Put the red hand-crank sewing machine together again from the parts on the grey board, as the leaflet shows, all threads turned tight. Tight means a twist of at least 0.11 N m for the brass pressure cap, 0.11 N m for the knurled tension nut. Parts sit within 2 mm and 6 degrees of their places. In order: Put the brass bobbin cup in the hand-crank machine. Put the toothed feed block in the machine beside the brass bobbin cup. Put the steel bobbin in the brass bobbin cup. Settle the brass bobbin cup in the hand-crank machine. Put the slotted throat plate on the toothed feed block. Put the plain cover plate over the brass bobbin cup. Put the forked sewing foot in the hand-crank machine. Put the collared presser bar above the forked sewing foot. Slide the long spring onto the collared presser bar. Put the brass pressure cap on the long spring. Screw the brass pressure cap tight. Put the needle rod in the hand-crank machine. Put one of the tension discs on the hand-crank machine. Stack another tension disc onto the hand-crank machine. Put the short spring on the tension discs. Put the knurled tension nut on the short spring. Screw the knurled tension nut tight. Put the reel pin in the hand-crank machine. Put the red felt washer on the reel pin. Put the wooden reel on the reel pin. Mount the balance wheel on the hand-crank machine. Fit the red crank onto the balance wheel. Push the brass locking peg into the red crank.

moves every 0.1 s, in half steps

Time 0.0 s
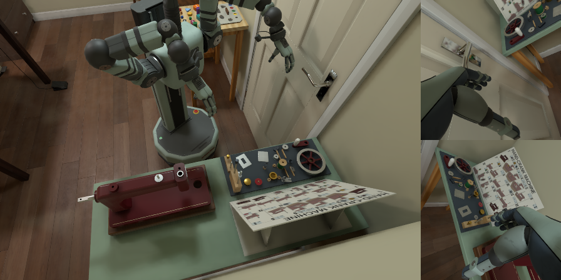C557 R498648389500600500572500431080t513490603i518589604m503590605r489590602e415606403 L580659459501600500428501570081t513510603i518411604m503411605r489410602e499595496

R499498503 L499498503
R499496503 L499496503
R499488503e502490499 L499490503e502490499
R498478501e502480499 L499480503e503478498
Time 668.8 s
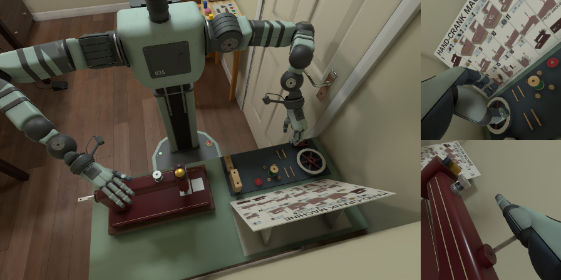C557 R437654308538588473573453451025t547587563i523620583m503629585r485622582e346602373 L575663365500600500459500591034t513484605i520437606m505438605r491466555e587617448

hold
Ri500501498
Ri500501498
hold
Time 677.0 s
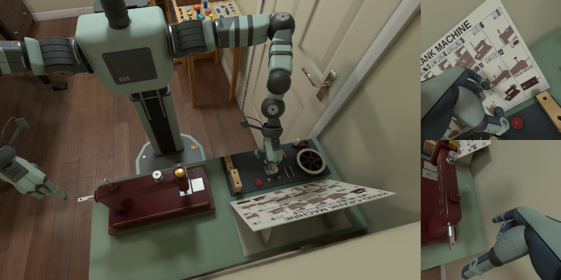C557 R401632303500600501583500444061t513490603i513590604m505537562r492534555e327578360 L547667336476596490460500592024t513486590i513435592m505463562r492466555e559600429

L507596510493500512500
L508594509494500509500
L511590505497500507500
L513580501
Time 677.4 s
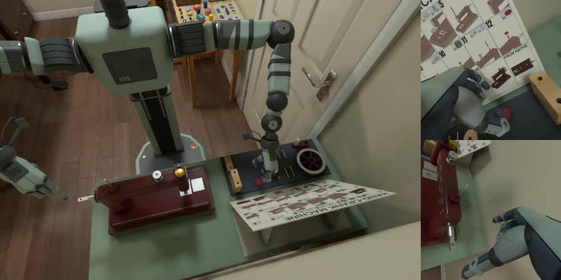C557 R401632303500600501583500444061t513490603i513590604m505537562r492534555e328578360 L549688337469594487461499592025t513486590i513435591m505463563r492466556e560603425

L512566499
L509550499
L506536501
L504518502
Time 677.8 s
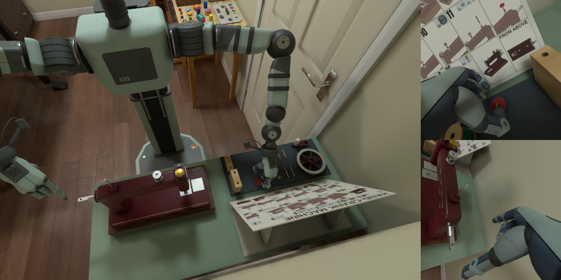C557 R401633303500600501583500444061t513490603i513590604m505537562r492534555e327578360 L551700336469594487461500592025t513486590i513435591m505463563r492466556e559605416

hold
hold
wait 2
L498498501
L497498499
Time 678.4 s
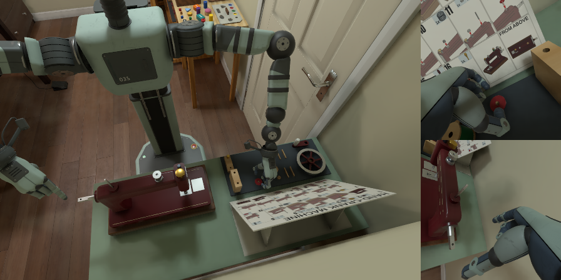C557 R401632303500600501583500444061t513490603i513590604m505537562r492534555e327578360 L552701336469594487461500592025t513486590i513435591m505463563r492466556e559606416

L494498499
hold
hold
hold
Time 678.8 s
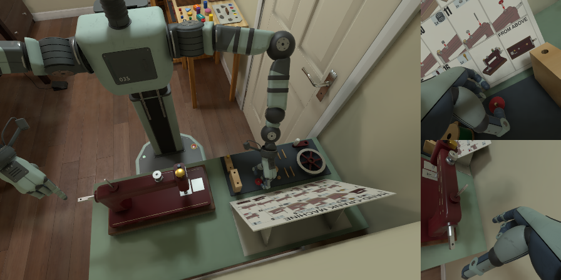C557 R401633303500600501583500444061t513490603i513590604m505537562r492534555e327578360 L551701336469594487461500592025t513486590i513435591m505463563r492466556e559606415

L502506503
L505516504498500501500
L504520502
L504518502
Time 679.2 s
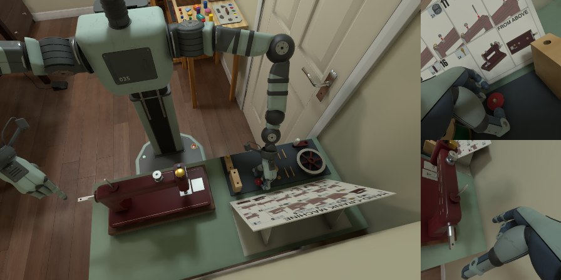C557 R401632303500600501583500444061t513490603i513590604m505537562r492534555e327578360 L552705336468594486461500592025t513486590i513435591m505463563r492466556e559607414

L501514502
L499512503
hold
hold
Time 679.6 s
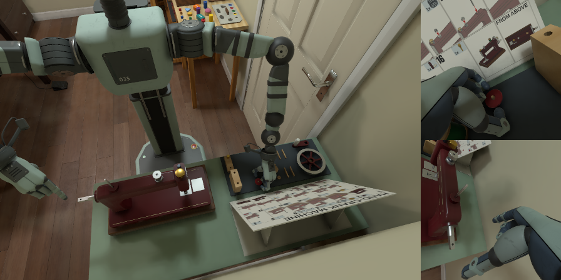C557 R401632303500600501583500444061t513490603i513590604m505537562r492534555e327578360 L552707336468594486461500592025t513486590i513435591m505463563r492466556e558608412

hold
Lt500497500i500503500
Lt501495500i501505500
hold
Li501505500
Li500505500
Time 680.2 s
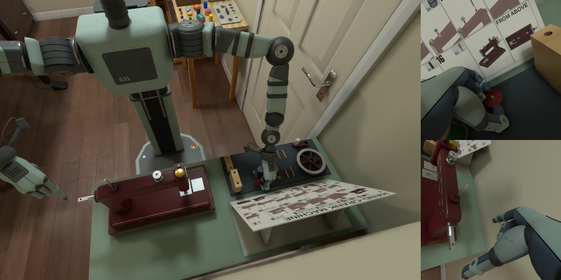C557 R401632303500600501583500444061t513490603i513590604m505537562r492534555e327578360 L552707336468594486461500592018t514482590i514440591m505463563r492466556e558608412

Lt500499500i500505500
Lt500498500i500505500
Lt500497500i500499500
Lt501496500
Lt500499499i500503499r500500499
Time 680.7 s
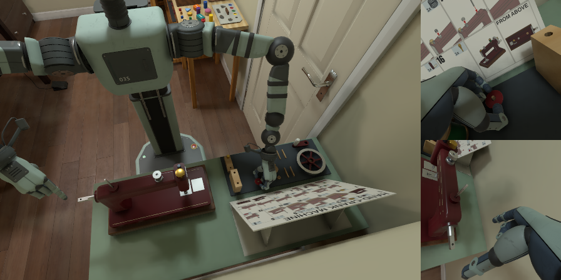C557 R401633303500600501583500444061t513490603i513590604m505537562r492534555e327578360 L552707336468594486461500592014t514479591i514442592m505463563r492466556e558608412

Lt500498499i501506498m500500497r500500497
hold
Lt500497499
Lm500500497r500500498
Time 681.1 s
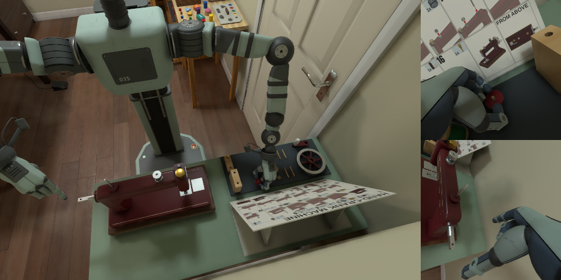C557 R401633303500600501583500444061t513490603i513590604m505537562r492534555e327578360 L553707336468594486461500592014t514480591i514443591m505463560r492466553e558608412

Lr500500498
Lm500500497r500500498
hold
Lt500499499i500503499m500500499
Lt500501500i500501500m500500501r500500501
